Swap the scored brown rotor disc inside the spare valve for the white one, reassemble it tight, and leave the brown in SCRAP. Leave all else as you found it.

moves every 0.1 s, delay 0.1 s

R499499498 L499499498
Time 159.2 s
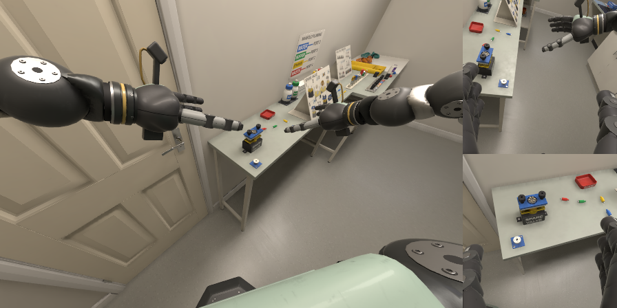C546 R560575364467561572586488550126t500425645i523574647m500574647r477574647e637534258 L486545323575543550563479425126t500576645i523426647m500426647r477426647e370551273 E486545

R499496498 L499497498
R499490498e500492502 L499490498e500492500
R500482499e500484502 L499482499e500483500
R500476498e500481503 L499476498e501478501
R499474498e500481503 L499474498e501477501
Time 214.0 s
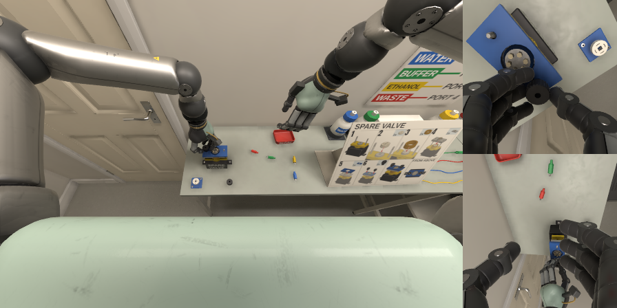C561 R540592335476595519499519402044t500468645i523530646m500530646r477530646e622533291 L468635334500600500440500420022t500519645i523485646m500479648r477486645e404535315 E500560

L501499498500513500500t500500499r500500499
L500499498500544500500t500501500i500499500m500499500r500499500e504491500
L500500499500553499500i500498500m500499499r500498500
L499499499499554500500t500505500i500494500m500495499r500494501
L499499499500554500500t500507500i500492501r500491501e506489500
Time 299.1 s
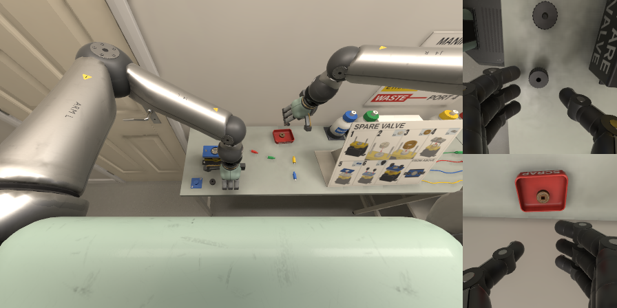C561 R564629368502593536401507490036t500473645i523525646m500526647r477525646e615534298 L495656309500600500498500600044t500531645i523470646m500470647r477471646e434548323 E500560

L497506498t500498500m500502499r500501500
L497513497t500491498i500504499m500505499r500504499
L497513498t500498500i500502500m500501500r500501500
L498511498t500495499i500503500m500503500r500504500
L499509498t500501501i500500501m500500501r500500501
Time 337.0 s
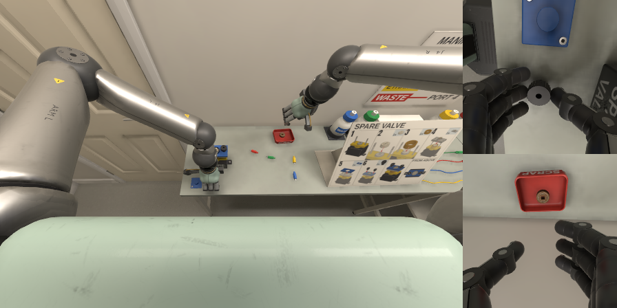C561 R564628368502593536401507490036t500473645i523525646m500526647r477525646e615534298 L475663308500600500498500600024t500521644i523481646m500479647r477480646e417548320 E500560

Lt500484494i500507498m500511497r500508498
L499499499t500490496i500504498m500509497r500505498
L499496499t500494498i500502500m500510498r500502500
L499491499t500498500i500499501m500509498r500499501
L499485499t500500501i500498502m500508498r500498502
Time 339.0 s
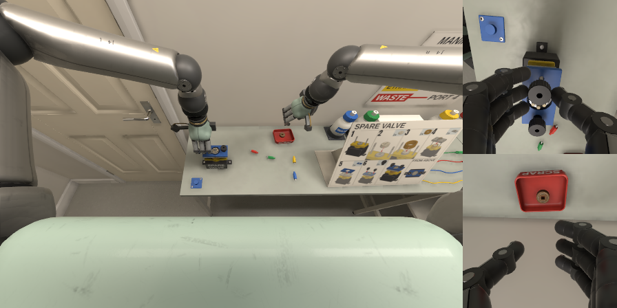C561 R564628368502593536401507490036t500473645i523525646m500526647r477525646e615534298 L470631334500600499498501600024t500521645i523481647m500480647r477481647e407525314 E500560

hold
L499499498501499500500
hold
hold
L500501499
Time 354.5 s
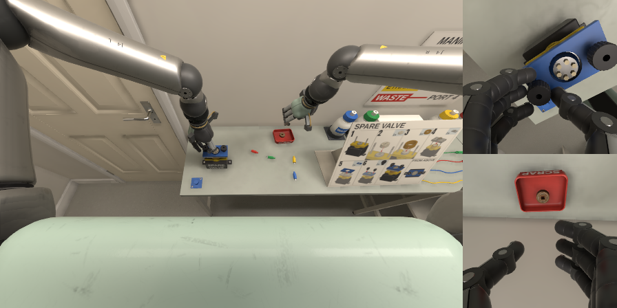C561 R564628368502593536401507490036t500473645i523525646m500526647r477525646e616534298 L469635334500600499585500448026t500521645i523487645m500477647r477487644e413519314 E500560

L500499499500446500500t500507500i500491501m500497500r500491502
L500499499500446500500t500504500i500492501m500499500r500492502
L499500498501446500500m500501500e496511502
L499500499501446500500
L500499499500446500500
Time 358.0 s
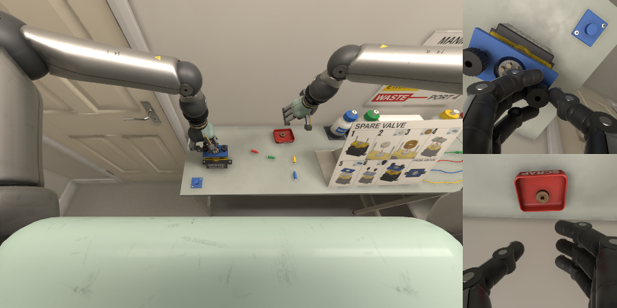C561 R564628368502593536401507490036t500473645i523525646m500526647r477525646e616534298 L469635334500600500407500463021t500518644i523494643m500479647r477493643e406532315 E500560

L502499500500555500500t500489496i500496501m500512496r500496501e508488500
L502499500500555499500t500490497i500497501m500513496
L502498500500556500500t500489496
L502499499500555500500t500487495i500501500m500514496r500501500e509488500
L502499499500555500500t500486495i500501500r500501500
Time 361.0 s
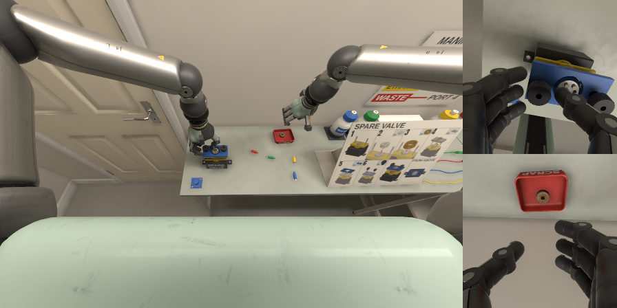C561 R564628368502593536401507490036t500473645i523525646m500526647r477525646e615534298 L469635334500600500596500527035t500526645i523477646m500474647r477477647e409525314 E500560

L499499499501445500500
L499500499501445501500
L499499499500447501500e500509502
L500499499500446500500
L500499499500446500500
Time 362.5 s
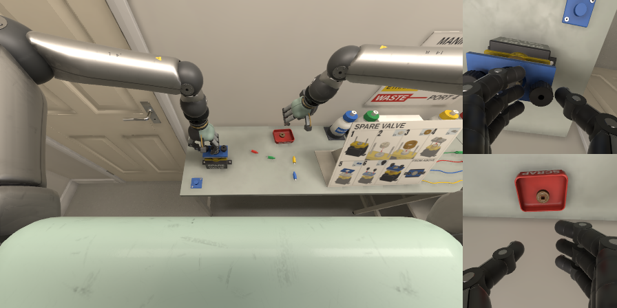C561 R564628368502593536401507490036t500473645i523525646m500526647r477525646e615534298 L469635334500600500402500478034t500526645i523475647m500475647r477475646e405535315 E500560

L500498499501446500500
L500499499500445500500t500498500i500502500m500502500r500501500e499507501
L499500499500446500500t500494500i500505500m500505500r500505500
L499499499500450500500i500505500m500505500
L499500498500469500500t500494500i500505500m500505500r500505500
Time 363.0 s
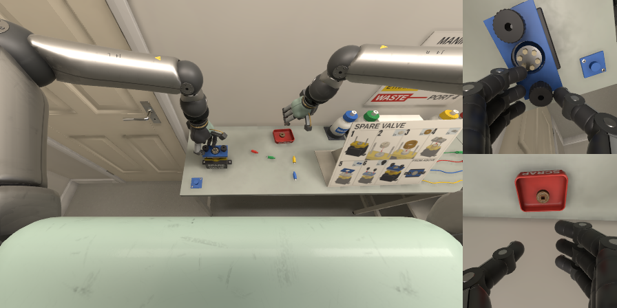C561 R564628368502593536401507490036t500473645i523525646m500526647r477525646e615534298 L469635335500600500468500405029t500524645i523478647m500477647r477478646e405536315 E500560

L499500499500489500500t500499500i500504500m500505500r500505500
Lt500491497i500504499m500504499r500503499
L500499499t500480492i500508497m500509497r500508497
L500499499500504500500t500473487i500511495m500513495r500511496e504496501
L500499500501523500500t500477489r500508497e503492500
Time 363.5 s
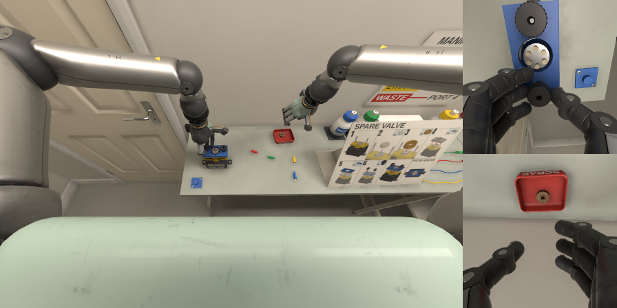C561 R564628368502593536401507490036t500473645i523525646m500526647r477525646e616534298 L469635334500600499485499401022t500519644i523486645m500479647r477486645e404538315 E500560

L500499501501544499500t500480491i500506499m500517495r500505499
L500498502500553500500t500483493i500501501m500516495r500501500
L501499502500555500500t500486494i500499501m500515495r500499501e506489501
L501499502500555500500t500488495i500497501m500512496r500497501
L502498501500555499500t500490496i500496501m500510497r500496501
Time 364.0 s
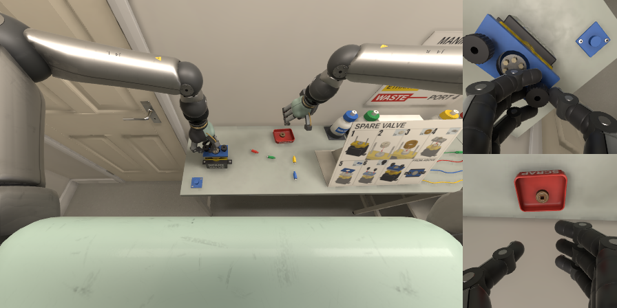C561 R564628368502593536401507490036t500473645i523525646m500526647r477525646e616534298 L469635334500600500417500445021t500517644i523492643m500479647r477491643e406534315 E500560

L502498501500555499500t500491497i500496501r500496501e507491500
L502499500500555500500i500497501m500510497r500497501
L502499500500555500500t500488496i500499501m500511497r500499501e508489500
L502499499500556500500t500487495i500501500m500512497r500501500
L502499499500555499500
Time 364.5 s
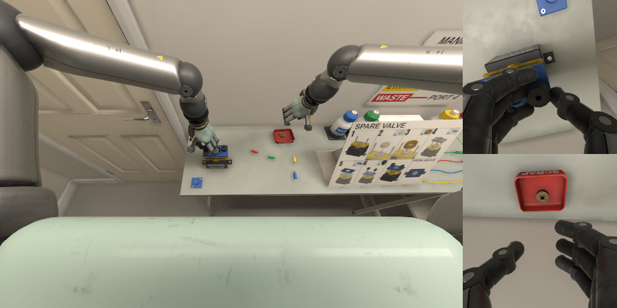C561 R564628368503593536401507490036t500473645i523525646m500526647r477525646e616534298 L469635334500600500410500543022t500519644i523488645m500479647r477487645e408528315 E500560

L502499499499555499500e508489500
L502499498500555500500t500488496m500511497
L502499498500556500500t500489496i500499500r500499500
L502499497500555500500t500490497m500510497e509489499
L501499497500555499500t500491497
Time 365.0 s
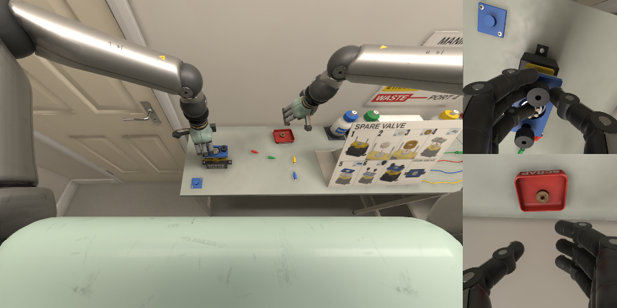C561 R564628368502593536401507490036t500473645i523525646m500526647r477525646e616534297 L469635335500600500490500599022t500518645i523489644m500479647r477488644e411522314 E500560

L501499497499555499500i500499501r500499501
L501499497499555500500e503499501
L500499497500555500500
L500500497500556499500t500492497e500503501
L500499497500555500500i500499500m500509497r500499500
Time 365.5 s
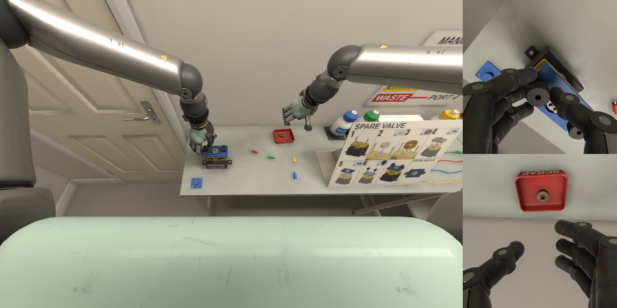C561 R564628368502593536401507490036t500473645i523525646m500526647r477525646e616534297 L469635335500600500580500560022t500519645i523488645m500479647r477487645e413519313 E500560

L499499497500555500500t500493498m500508498e503499500
L499500497500555500500t500494498m500509497e499504501
L499499498499555500500
L498499498499555500500t500493498m500510497e499503501
L498500498500555499500t500494498m500507498
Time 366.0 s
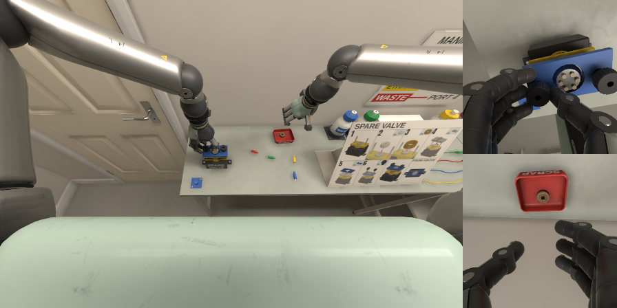C561 R564628368502593536401507490036t500473645i523525646m500526647r477525646e616534298 L470635334500600500592500462022t500519645i523487645m500479647r477486645e413518314 E500560

L498500499500554499500t500498499m500502499
L498499499500547500500t500501500m500499500
L499499499500511500500i500499500r500499500
L499499499500471500500i500498500m500499500r500498500
L499500500500453500500t500501500m500499500r500498500
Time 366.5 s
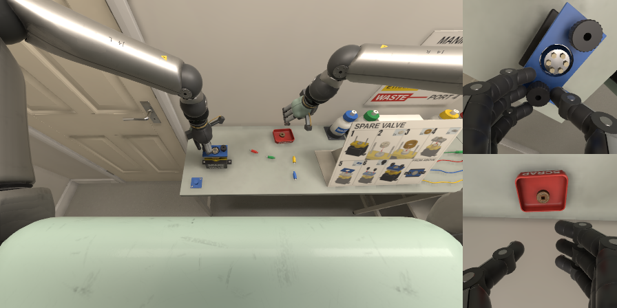C561 R564628368502593536401507490036t500473645i523525646m500526647r477525646e615534298 L469635334500600500557500418025t500520645i523486645m500477647r477485645e414517313 E500560

L499500499501450500500t500503500i500496500m500497500r500496500
L499499499501450500500t500507500i500492501m500495500r500493501
L499499499500450500500i500492501m500497500r500493501e497510502
L500500499500450500500t500504500i500493501m500499500r500494501
L500499499500450500500m500501500
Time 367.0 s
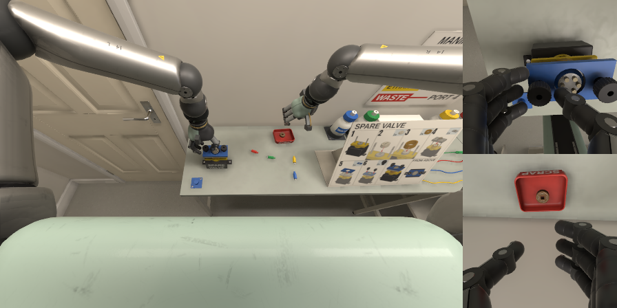C561 R564628368502593536401507490036t500473645i523525646m500526647r477525646e616534298 L469635334500600500600500498035t500526645i523478646m500474647r477478646e410523314 E500560

L499499499500451500500
L499499499500451501500e498509502
L499500498500450501500r500499500
L500499499501450500500
L500499499501450500500e497509501
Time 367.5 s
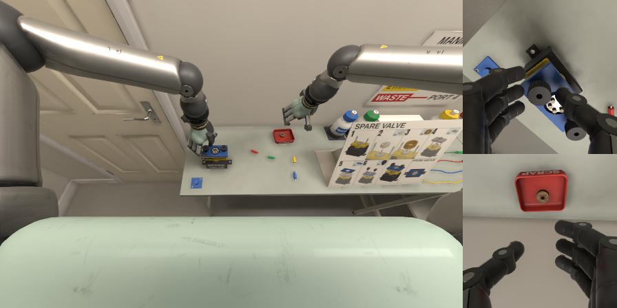C561 R564628368502593536401507490036t500473645i523525646m500526647r477525646e616534298 L469635334500600500560500580035t500527645i523476646m500474647r477476647e408529315 E500560

L499500498500451500500
L499500499500451500500
L499500499500451500500
L500499499500450500500e500507501
L500499498500450501500t500498500i500501500m500503500r500502500e504496501
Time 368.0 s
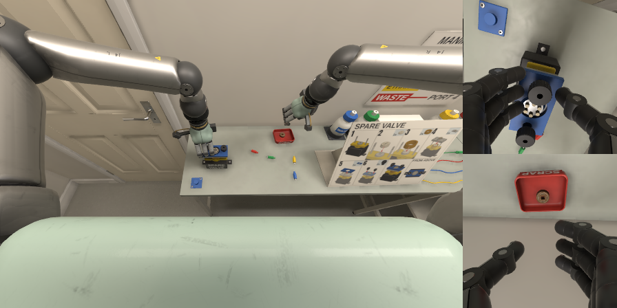C561 R564628368502593536401507490036t500473645i523525646m500526647r477525646e616534298 L469635334500600500471500596035t500527645i523476646m500474647r477475647e405534315 E500560

L499499499500450501500t500495500i500505500m500506500r500505500e504495501
L500499499501454500500t500495500m500506500
L499500499500471500500t500495500i500505500m500506500r500505500
Lt500497500i500501500m500501500r500501500
L499499498t500490497i500504499m500505498r500504499
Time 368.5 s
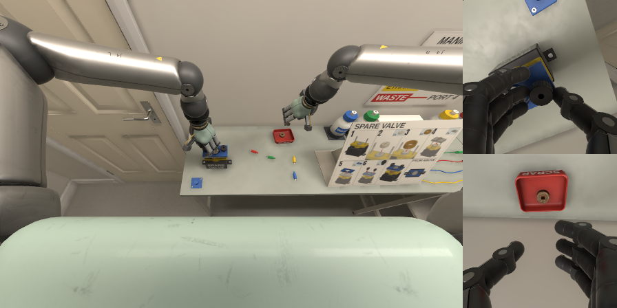C561 R564628368502593536401507490036t500473645i523525646m500526647r477525646e615534298 L469636335500600500414500551025t500523645i523481646m500481647r477480647e405535315 E500560

Lt500480492i500509497m500511496r500509497
L500499498501503500500t500472486i500513495m500516494r500514495
L500499498500521500500i500511495m500517493
L501498497500540499500i500508498m500520493r500508498e505493500
L502498496500549499500t500479491i500503500r500502500
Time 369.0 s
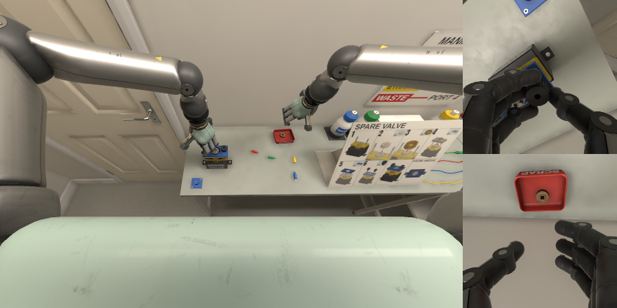C561 R564628368502593536401507489036t500473645i523525646m500526647r477525646e616534297 L469636335500600500427500568021t500517643i523493642m500479647r477493642e406534315 E500560

L501498496500551500500t500482493i500499502m500520494r500499501
L501498496500551500500t500485494i500497501m500515495r500497501e507490500
L500499496500551500500t500488496i500495502m500513496r500495502e508488500
L500499496500551500500t500492497i500494502m500511497r500494502
L499499496500551500500t500494498i500494502m500510498r500494502
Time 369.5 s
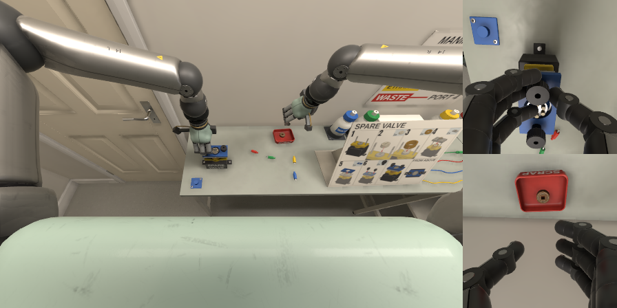C561 R564628368502593536401507490036t500473645i523525646m500526647r477525646e616534297 L469635335500600500512500599021t500518644i523491644m500479647r477491644e407529314 E500560

L498499497500550500500t500495498
L499499498500551500500m500511497r500497501e506489499
L499499498500551500500t500493498
L499499499500550500500t500491497r500501500
L499499500500550500500t500490497i500501500m500511497
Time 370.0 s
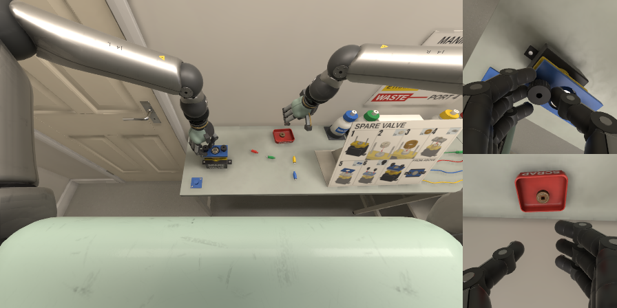C561 R564628368502593536401507490036t500473645i523525646m500526647r477525646e615534298 L470635334500600500587500548022t500520645i523487645m500480647r477486645e410523314 E500560

L499499499500550499500m500512496e509490499
L499499499500549499500r500501500
L499499499500550500500t500495499i500499501m500509498r500499501e501499500
L499499499500550500500t500496499
L499500499500550499500
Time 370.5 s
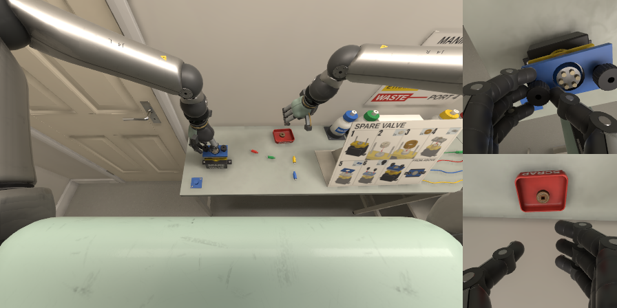C561 R564628368502593536401507490036t500473645i523525646m500526647r477525646e615534298 L469635334500600500591500458022t500519645i523487645m500479648r477487646e413519314 E500560

L498500498500550500500t500497499i500498500m500508497r500498500
L498499498500547500500t500497499m500507498
L499499499500529500500t500497499r500498500
L499499499500510500500
Lm500508498
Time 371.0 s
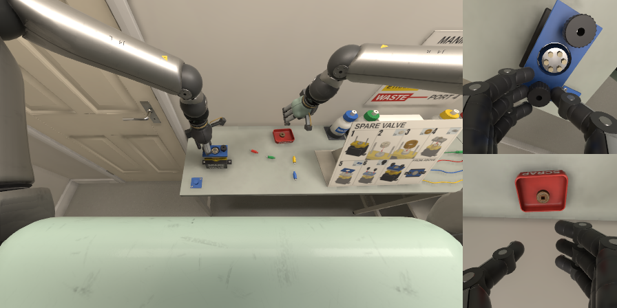C561 R564628368502593536401507490036t500473645i523525646m500526647r477525646e615534298 L469635334500600500540500408023t500520645i523485646m500480648r477485646e415516313 E500560

hold
Lt500497499m500506498
Lt500499500m500502500
Lt500500499m500499500
Lt500501500i500499500m500499500r500499500
Li500498500m500499500r500498500
Lt500501500i500498500m500499500r500498500
Lt500503500i500496500m500497500r500496500
Lt500506499i500493500m500494499r500493500
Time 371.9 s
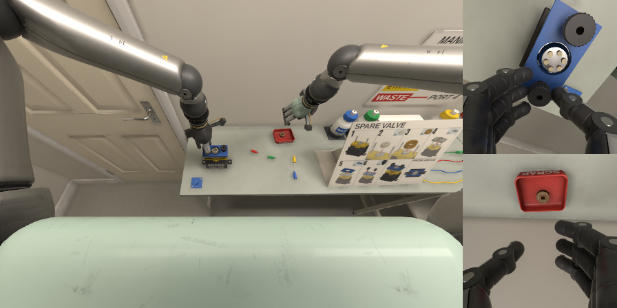C561 R564628368502593536401507490036t500473645i523525646m500526647r477525646e615534298 L469635334500600500539500408026t500522645i523483646m500479648r477483646e415516313 E500560

Lt500509500i500489501m500492499r500490501
Lt500507500m500494499r500491501
Lt500504500
Lr500497500
L499497498
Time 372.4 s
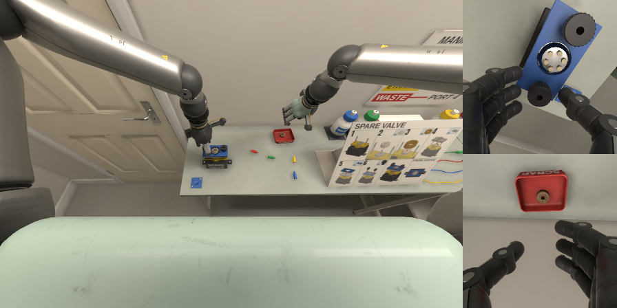C561 R564628368502593536401507490036t500473645i523525646m500526647r477525646e615534298 L469635335500600500539500408042t500530645i523472647m500471647r477472647e415516313 E500560

L498483498500499500500t500504500i500495500m500497500r500496500
L496467499501496499500t500507500i500492500m500493500r500492500
L490462499503486497500t500508500i500491500m500492500r500491500
L482465497505475496500
L478473498506470495500t500504500r500497500e466490479
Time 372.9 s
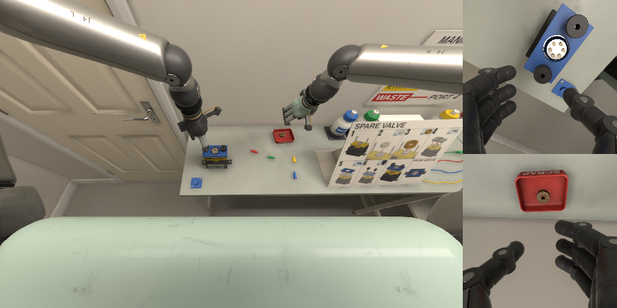C561 R564628368502593536401506490036t500473645i523525646m500526647r477525646e615534298 L466622334502600504553502415055t500537645i523464647m500464647r477464647e409509308 E500560

L477480498505470494500e467495479
L479483498505470493500e466502480
L479482498505469492500e461513480
L479482499504470491500
L478483498504470491500
